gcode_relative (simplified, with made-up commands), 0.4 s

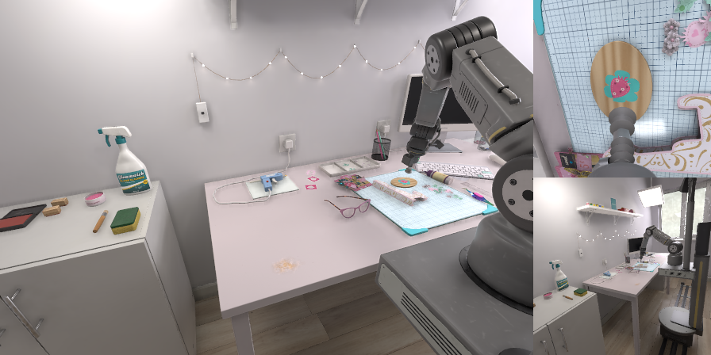R 564 -275 68, 23 -12 -97, -96 -16 -21, 40. Base. Camera -103 476 501, 87 -22 -45, -28 -96 -6

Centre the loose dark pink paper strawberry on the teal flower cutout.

G91 G1 X-21.1 Y11.9 Z30.4 A-2.7 B-4.1 C0.1 S40.0
